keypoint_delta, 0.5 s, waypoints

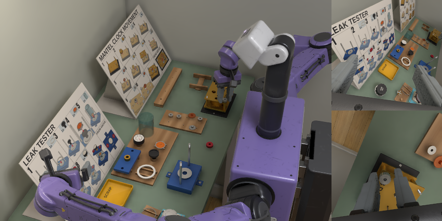R 222 1377 1649, -5 100 -4, -95 -6 -31, 27. L -269 1117 1032, 2 50 87, 98 -16 7, 94. Base. Camera 1461, 0 66 75, 100 0 0

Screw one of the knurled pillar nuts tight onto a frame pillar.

R500500499474499494526502508 L500500500
